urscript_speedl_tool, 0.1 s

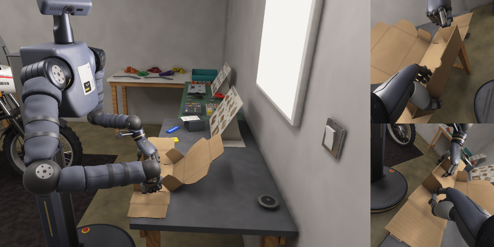R -132 662 857, 0 100 2, -9 -1 100, 0, tips 33 78 94, 29 109 122, 5 40 64, -9 37 59, -22 38 54. L -177 667 1104, -5 100 4, -79 -6 61, 66, tips 15 -9 124, 21 -94 125, 4 -85 125, -12 -82 122, -27 -84 109. Base. Camera 1487, 1 37 93, 100 -2 0

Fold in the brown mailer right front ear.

speedl(in_tool([-0.006, 0.135, -0.006, 0.03, -0.04, -0.34]), a=5) # right
rq_move(255) # right
set_thumb([0.000, 0.000, 0.000]) # right
set_index([-0.008, 0.013, -0.001]) # right
set_middle([0.000, 0.000, 0.000]) # right
set_ring([0.000, 0.000, 0.000]) # right
set_little([0.000, 0.000, 0.000]) # right
speedl(in_tool([0.000, 0.000, 0.000, 0.00, 0.00, 0.00]), a=5) # left
rq_move(86) # left
set_thumb([0.000, 0.000, 0.000]) # left
set_index([0.000, 0.000, 0.000]) # left
set_middle([0.000, 0.000, 0.000]) # left
set_ring([0.000, 0.000, 0.000]) # left
set_little([0.000, 0.000, 0.000]) # left
set_base([0.000, 0.000, 0.00])
